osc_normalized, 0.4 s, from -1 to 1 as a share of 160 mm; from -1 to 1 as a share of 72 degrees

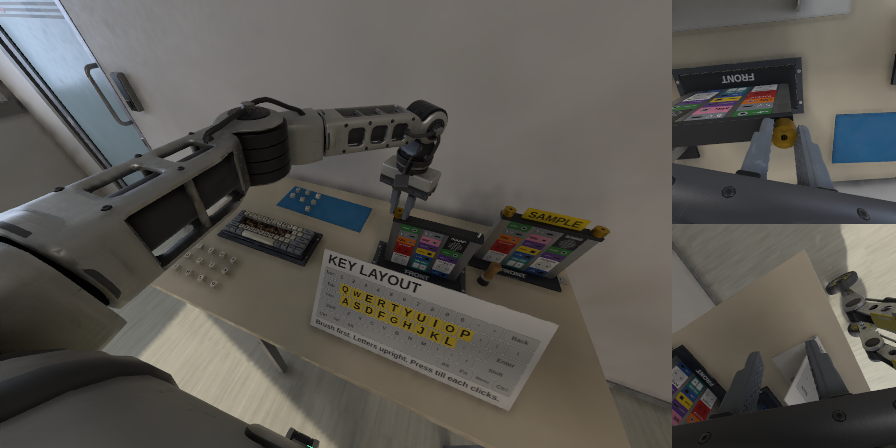R 300 -379 260, 0 0 -100, -94 35 0, 44. L 551 13 193, 0 0 -100, 37 93 0, 22. Base. Head 19 45. Camera 117 26 555, 67 23 -71, 33 -94 0

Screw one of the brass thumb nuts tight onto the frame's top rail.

[0.000, 0.000, 0.000, 0.000, 0.000, 0.000, 0.20, -0.001, -0.002, -0.001, 0.000, 0.001, 0.497, 0.41, 0.000, 0.000, 0.000, 0.000, 0.000]
